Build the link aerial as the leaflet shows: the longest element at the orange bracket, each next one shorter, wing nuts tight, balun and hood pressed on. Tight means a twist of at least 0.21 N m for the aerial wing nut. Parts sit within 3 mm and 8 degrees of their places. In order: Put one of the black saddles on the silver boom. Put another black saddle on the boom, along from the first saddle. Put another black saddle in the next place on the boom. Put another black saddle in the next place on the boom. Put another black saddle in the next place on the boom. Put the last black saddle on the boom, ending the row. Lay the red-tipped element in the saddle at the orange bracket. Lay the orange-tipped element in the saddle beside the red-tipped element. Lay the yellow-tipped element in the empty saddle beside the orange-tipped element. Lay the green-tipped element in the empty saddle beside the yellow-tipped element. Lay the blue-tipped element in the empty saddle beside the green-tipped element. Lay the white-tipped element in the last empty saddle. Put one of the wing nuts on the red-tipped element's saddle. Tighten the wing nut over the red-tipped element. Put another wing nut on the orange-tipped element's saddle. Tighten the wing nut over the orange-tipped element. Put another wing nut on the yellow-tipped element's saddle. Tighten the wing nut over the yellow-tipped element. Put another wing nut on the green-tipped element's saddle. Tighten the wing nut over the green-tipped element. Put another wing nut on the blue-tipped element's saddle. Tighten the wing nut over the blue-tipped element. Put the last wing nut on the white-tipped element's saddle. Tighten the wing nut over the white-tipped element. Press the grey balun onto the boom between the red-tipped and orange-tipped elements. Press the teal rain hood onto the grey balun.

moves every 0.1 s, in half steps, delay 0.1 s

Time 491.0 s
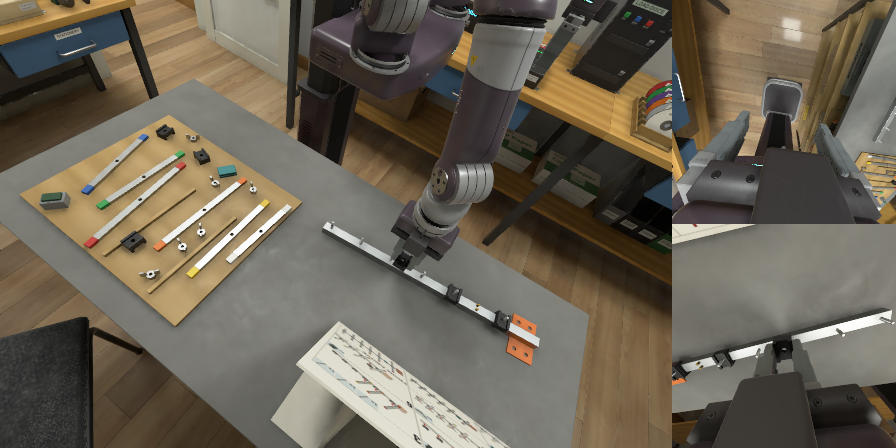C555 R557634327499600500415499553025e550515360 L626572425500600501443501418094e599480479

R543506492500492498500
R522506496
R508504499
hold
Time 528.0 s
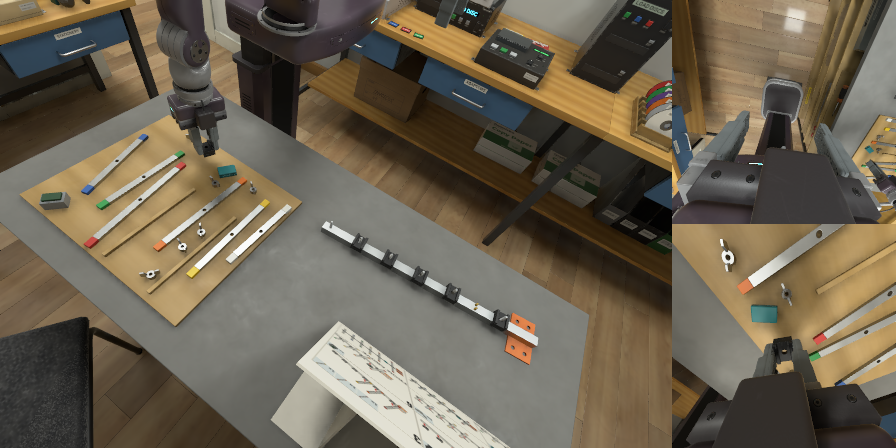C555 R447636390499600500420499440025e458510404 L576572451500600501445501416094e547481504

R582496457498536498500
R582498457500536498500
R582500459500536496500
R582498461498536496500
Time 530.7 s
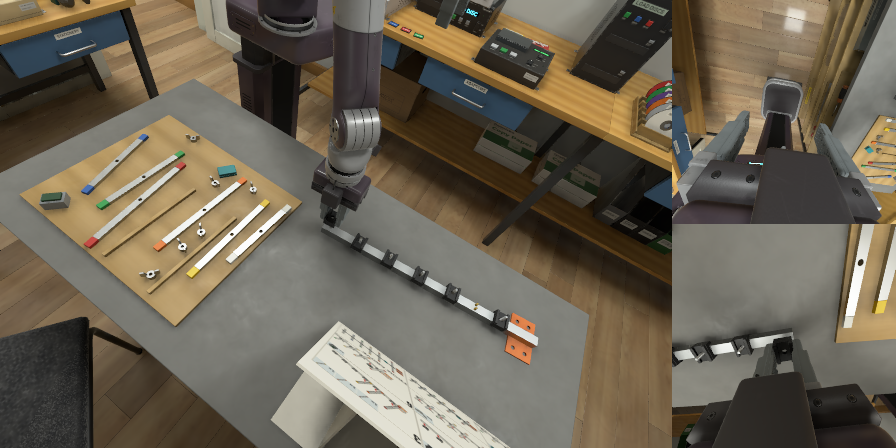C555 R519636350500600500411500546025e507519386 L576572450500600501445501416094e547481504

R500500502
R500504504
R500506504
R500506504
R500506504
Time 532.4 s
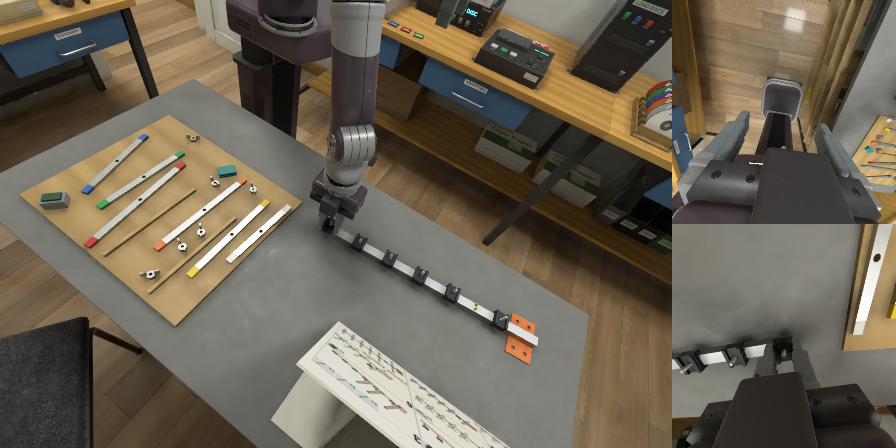C555 R519643350500600500411500546025e508525383 L576572450500600501445501416094e547481504

R500506504
R500504502
hold
hold
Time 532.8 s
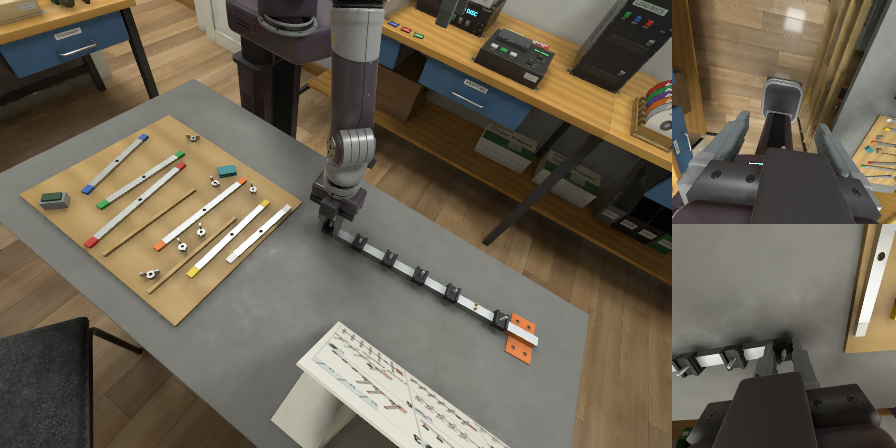C555 R519644350500600500411500546025e508526383 L576572451500600500445501416094e547481504

R500500502
R500498502500502498515
hold
R498496502498500500500
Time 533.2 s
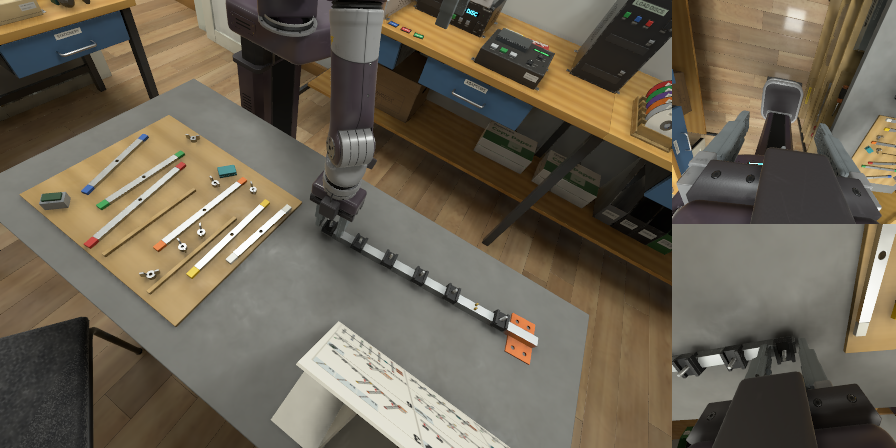C555 R519644350500600500411500546040e508526383 L576573450500600501445501416094e547481504

hold
R500494504
R500480504
R494464503500500500490
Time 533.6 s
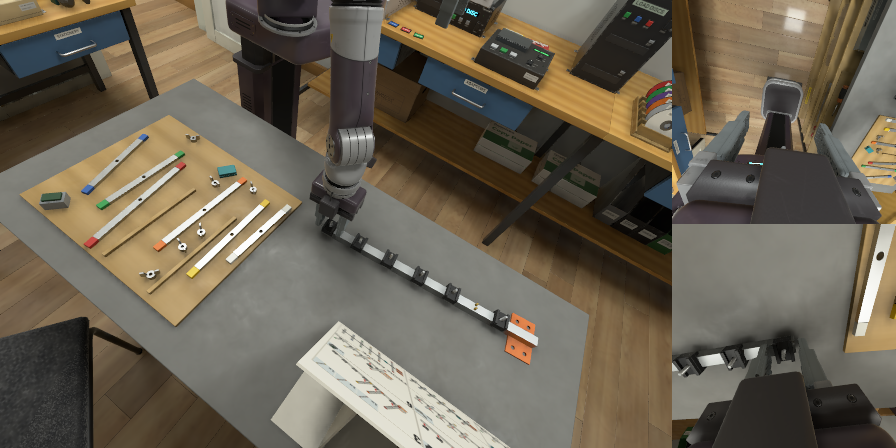C555 R519644350500600500411500546040e508525383 L576572451500600501445501416094e547481504

R464462501
R432470500
R408482500500498500500
R396494501
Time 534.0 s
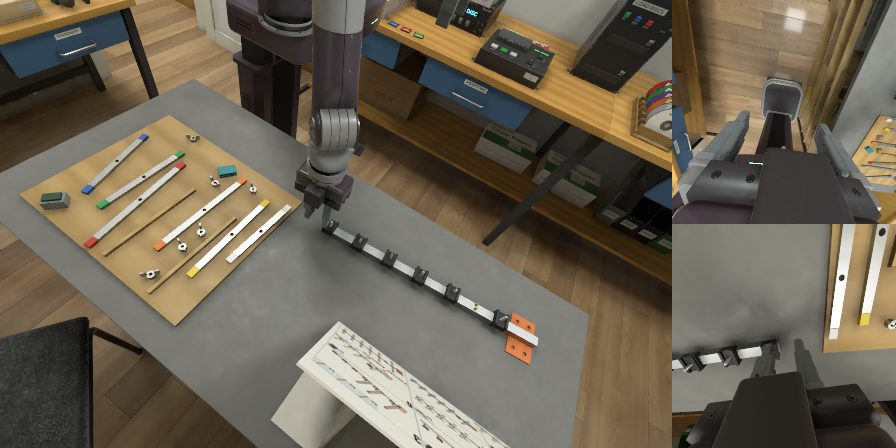C555 R512637350500600499411501546030e502519385 L576572451500600501445501416094e547481504

R392498499500498502500
R392498499
R392498501
R392498501500498502500
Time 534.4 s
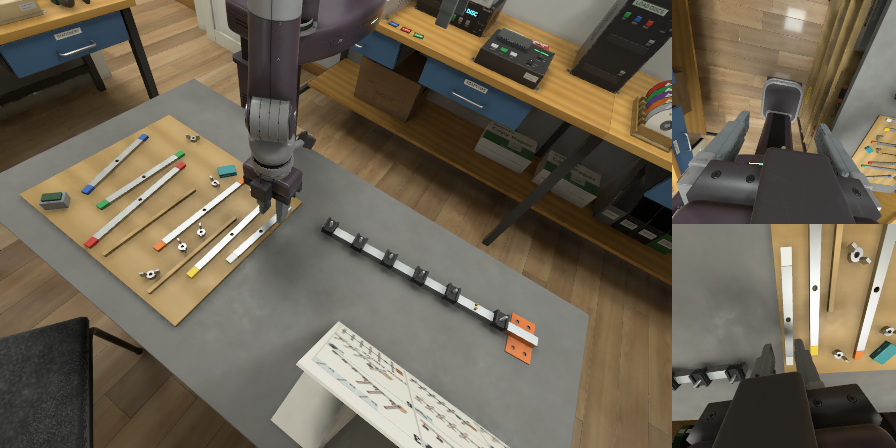C555 R486636350501600500411501545030e488518384 L576572450500600501445501416094e547481504

R392498501
R390498501500498502500
R392498499
R392498499
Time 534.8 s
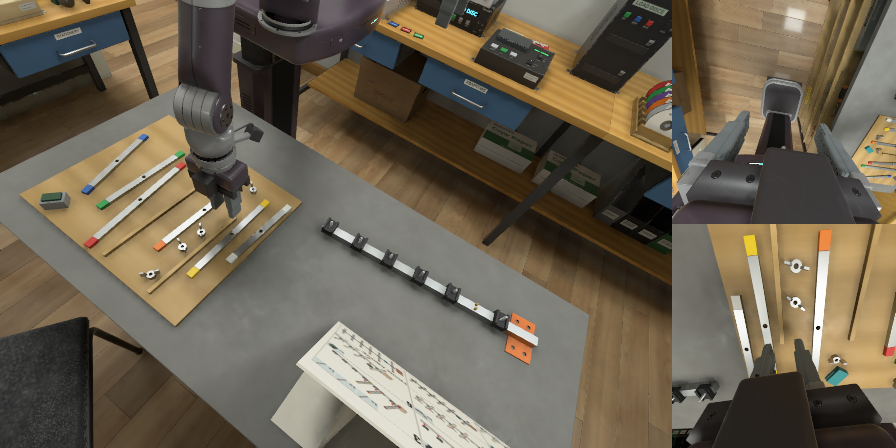C555 R466636350501600500410501543030e473518385 L576572451500600501445501416094e547481504

R392498501500498502500
R392498499
R394500501
R394500499500498504500
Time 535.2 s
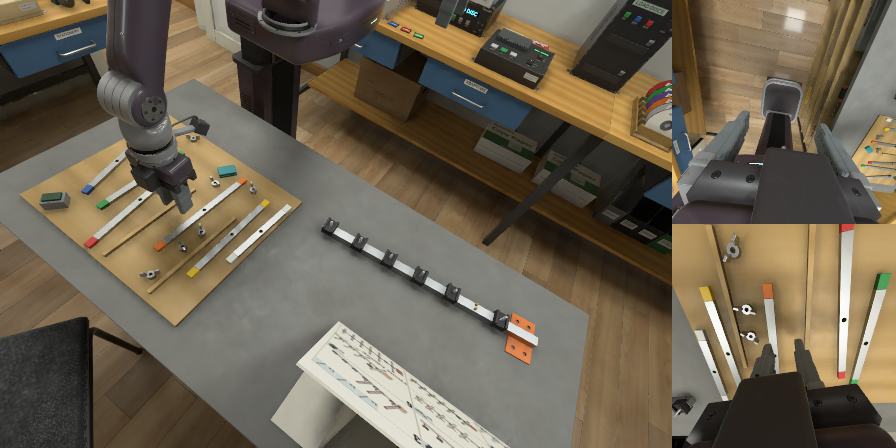C555 R440636349501600500409501542030e459521386 L576572451500600500445500416094e547481504

R402500500
R416502501
R438508501
R462514501
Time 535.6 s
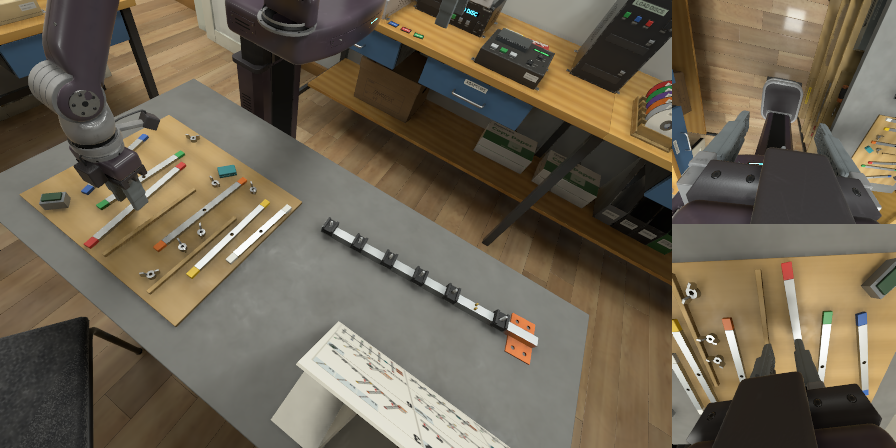C555 R420637349501600500409500542030e448527388 L576572451500600500445501416094e547481504

R480510500
R494504501
R500500502
hold
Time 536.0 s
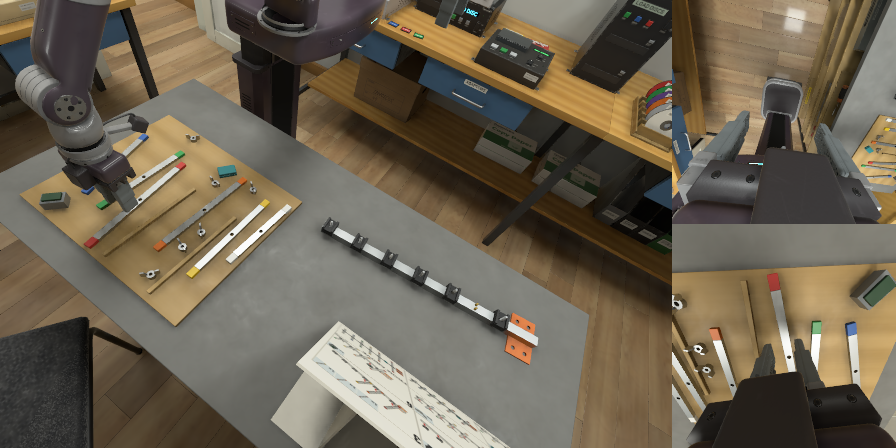C555 R416640349500600500409500542030e444530388 L576572451500600501445501416094e547481504

hold
R498506502
R496512504
R496522504
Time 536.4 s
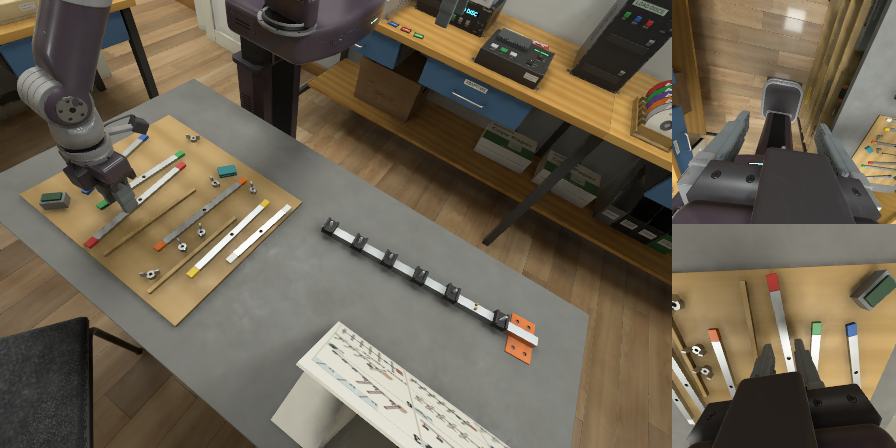C555 R416640349500600500409500542030e444531387 L576572451500600501445501416094e547481504

R498528502
R500524500
R502518502
R502510502
